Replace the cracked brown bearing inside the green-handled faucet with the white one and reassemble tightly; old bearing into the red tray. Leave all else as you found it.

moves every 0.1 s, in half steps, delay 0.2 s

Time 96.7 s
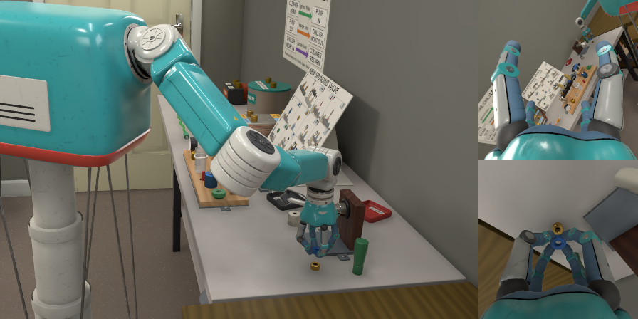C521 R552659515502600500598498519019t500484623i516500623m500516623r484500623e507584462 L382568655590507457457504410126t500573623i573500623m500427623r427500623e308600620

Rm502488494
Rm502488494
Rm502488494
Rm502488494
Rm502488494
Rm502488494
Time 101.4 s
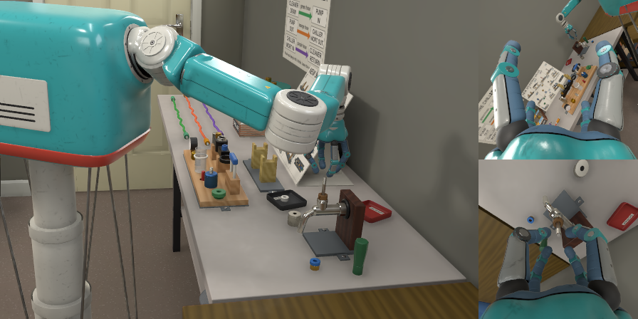C521 R557625543500600500598500519034t500476623i524500623m500524623r476500623e528572477 L382568655590507457457504410126t500573623i573500623m500427623r427500623e308600620

R500540500
R500526500
R500512500
hold
hold
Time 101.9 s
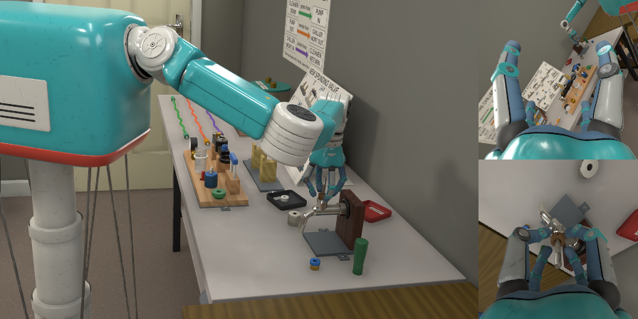C521 R557636543500600500598500519034t500476623i524500623m500524623r476500623e527577478 L382568655590507457457504410126t500573623i573500623m500427623r427500623e308600620

hold
R499498497
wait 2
Rm500499500r501500500
Rt500504501i496500501m500495500r506500500
hold
Rt500505500i496500500m500495500r506500500
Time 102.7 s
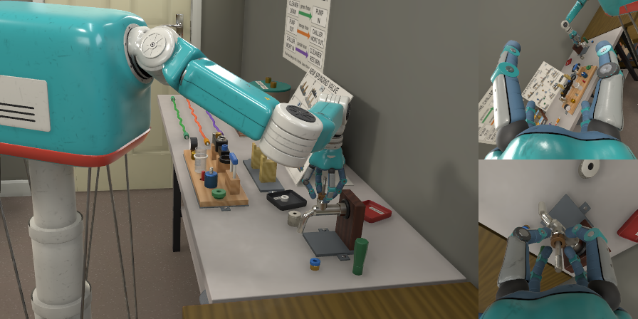C521 R557636543500600500598500519033t500476623i523500623m500523623r477500623e526577478 L382568655590507457457504410126t500573623i573500623m500427623r427500623e308600620

Rt500506500i494500500m500495500r506500500
Rt500506500i494500500m500495500r506500500
Rt500505500i494500500m500495500r501500499
Rt500502499i498500499m500498499r504500498
Rt500511494i485500492m500484492r518500491
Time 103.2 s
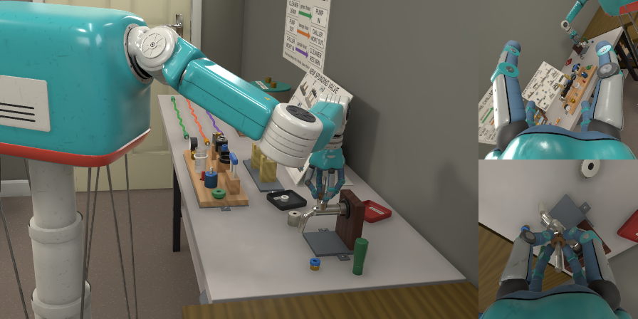C521 R557636543500600500598500519020t500483624i517500624m500517624r483500624e526577478 L382568655590507457457504410126t500573623i573500623m500427623r427500623e308600620

Rt500518489i476500484m500475484r527500484
Rt500518489i475500484m500475484r527500483
Ri476500485m500476485r526500484
Rt500517490
hold
